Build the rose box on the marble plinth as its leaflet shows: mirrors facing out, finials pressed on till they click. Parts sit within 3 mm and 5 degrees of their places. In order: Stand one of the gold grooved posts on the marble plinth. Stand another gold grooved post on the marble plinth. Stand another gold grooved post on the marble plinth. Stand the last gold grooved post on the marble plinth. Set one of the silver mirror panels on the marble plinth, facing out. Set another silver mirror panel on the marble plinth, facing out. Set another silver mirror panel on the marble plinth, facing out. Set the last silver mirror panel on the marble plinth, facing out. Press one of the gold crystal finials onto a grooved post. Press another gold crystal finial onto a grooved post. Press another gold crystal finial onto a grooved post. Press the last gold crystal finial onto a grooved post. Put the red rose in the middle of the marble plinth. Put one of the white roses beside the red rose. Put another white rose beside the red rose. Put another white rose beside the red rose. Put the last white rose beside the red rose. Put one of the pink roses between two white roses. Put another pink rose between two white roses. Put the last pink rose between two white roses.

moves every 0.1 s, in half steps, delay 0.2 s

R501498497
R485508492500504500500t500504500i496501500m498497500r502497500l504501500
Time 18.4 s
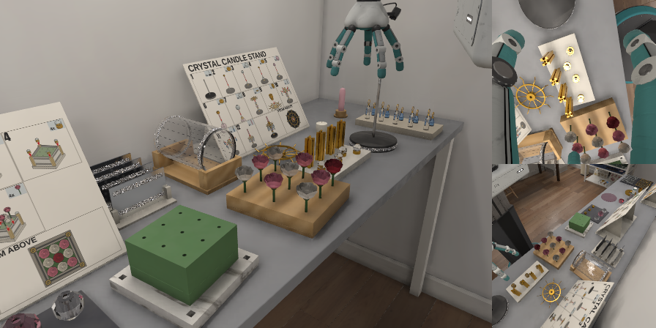C524 R571542484500600500460500408158t500410647i585472647m553573647r447573647l415472647e586398424

R461524479500510500500t500507500i493502500m496494500r504494500l507502500
R429544466500518500500t500510500i491503500m494492500r506492500l509503500
R404562454500526500500t500510500i491503500m494492500r506492500l509503500
R394568448501528502500t500508500i490503500m494492500r506492500l510503500
R396566449501528502500t500506500i490503500m494492500r506492500l510503500
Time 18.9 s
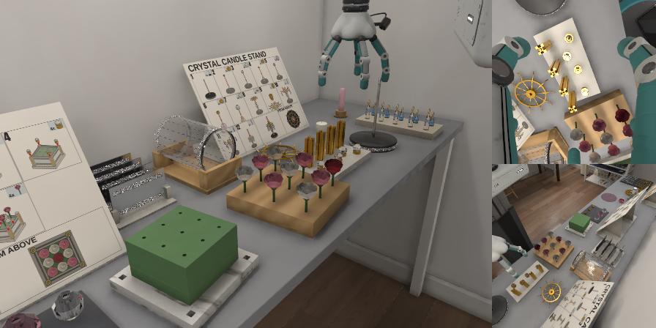C524 R560549479500600500451500413145t500419647i577475647m547565647r453565647l423475647e581400426

R417562458501522502500t500505500i490504500m494491500r506491500l510504500
R446562471501514502500t500506500i490504500m494491500r506491500l510504500
R474550484501508502500t500507500i490504500m494491500r506491500l510504500
R493530495t500507500i489503500m493491500r507491500l510503500
R500514500t500508500i489503500m493491500r507491500l511503500
